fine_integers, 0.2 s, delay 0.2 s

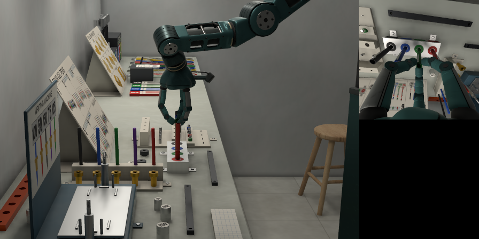R 232 470 137, 0 0 -100, -63 78 0, 11, tips 0 -14 153, 13 7 152, -12 7 152. Base. Camera -1228 1226 564, 86 -45 -25, -46 -89 1
23169,46976,13659,10523,-29584,-43,1134,0,-1411,15294,1251,722,15250,-1157,668,15237,0,0,0

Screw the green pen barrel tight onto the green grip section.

23011,46837,13625,22101,-22309,-136,2114,0,-1953,15168,1668,932,15209,-1594,889,15206,25,-1,1
